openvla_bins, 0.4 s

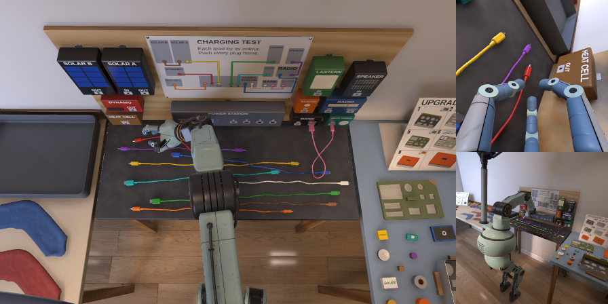R -279 -59 1159, -80 3 60, -8 -99 -5, 29, tips 0 -23 146, 19 11 146, -19 11 147. Base. Camera 1877, 1 -35 -94

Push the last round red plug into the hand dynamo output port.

125 129 134 128 127 120 52 128 128 128 128 128 128 128 128 128 128 128 128
